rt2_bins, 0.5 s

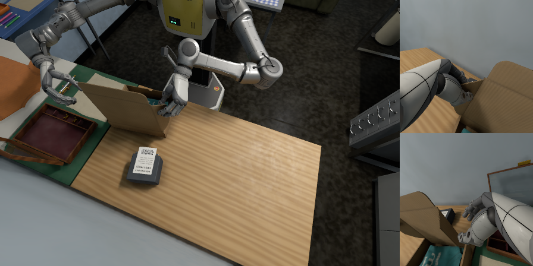R 739 -205 225, -7 82 -57, 100 9 0, 40, tips 14 22 134, 25 79 135, 6 78 135, -11 80 132. L 695 144 229, 55 -54 -64, -71 -71 0, 6, tips 17 -39 135, 25 -61 136, 6 -61 136, -12 -61 132. Base. Camera 996 400 812, -40 -13 -90, -34 94 1

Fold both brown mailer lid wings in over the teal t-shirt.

0 131 144 126 128 128 133 157 128 128 128 128 128 128 128 128 128 128 128 128 128 129 128 128 128 128 255 129 116 125 127 135 126 128 132 127 128 129 127 128 128 128
